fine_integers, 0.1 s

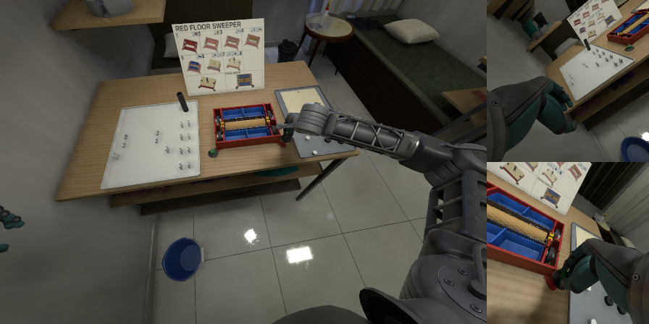R 520 -367 917, 0 0 -100, 86 -51 -1, 11, tips 15 33 124, 24 59 125, 6 60 125, -10 43 56. L 449 407 1080, 1 1 -100, -95 30 -1, 28, tips 15 -25 125, 24 -69 126, 7 -69 126, -10 -40 66. Base. Head -25 61. Camera 219 -27 1446, 43 -20 -88, -42 -91 0
52046,-36651,91673,-27274,-15486,39,1148,1526,3277,12441,2400,5865,12519,566,5986,12550,-1018,4269,5598,44941,40701,107990,-18522,25228,-15,2847,1492,-2510,12472,2361,-6856,12554,654,-6859,12563,-983,-3995,6575,0,0,0,-4340,10711

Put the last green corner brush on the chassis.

52089,-36571,91320,-27279,-15501,36,0,1625,4149,12213,2313,5484,12438,598,5606,12340,-1018,4277,5630,44950,40701,108002,-18521,25225,-9,2864,1504,-2446,12486,2357,-6852,12556,652,-6877,12588,-981,-3995,6584,1,5,-2,-4315,10711
